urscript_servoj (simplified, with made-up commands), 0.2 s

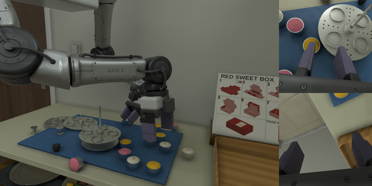R joints 28 2 -63 78 18 -86 60, 429 55 199, 15 0 -99, 0 100 0, 89. L joints -26 15 4 93 67 -85 66, 179 222 126, -12 -78 -62, -99 15 0, 37. Torso joints 704. Base. Camera 676 -398 426, -56 80 -23, 81 58 4
right: servoj([0.4870, 0.0351, -1.0994, 1.3691, 0.3123, -1.5015, 1.0526])
right: rq_move(12)
left: servoj([-0.4533, 0.2581, 0.0666, 1.6244, 1.1634, -1.4886, 1.1486])
left: rq_move(154)
set_torso([0.704])
set_base([0.000, 0.000, 0.0000])

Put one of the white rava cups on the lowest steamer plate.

right: servoj([0.4097, 0.0291, -1.1572, 1.3723, 0.1980, -1.4307, 1.1235])
right: rq_move(81)
left: servoj([-0.3674, 0.2734, 0.0888, 1.5927, 1.1379, -1.4770, 1.2239])
